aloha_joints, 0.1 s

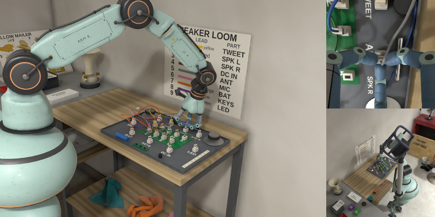R joints 27 53 78 21 54 -12, 521 -201 33, -1 29 -96, 87 -46 -15, 7, tips 0 -13 132, 11 8 133, -7 4 130. Torso joints 306. Base. Camera -412 -900 603, 69 61 -39, 67 -74 2
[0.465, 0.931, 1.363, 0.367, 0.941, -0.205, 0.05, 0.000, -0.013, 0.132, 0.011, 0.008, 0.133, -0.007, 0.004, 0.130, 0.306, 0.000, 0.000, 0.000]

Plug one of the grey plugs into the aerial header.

[0.466, 0.931, 1.367, 0.368, 0.938, -0.207, 0.00, 0.000, -0.009, 0.130, 0.006, 0.003, 0.129, -0.006, 0.003, 0.129, 0.306, 0.000, 0.000, 0.000]
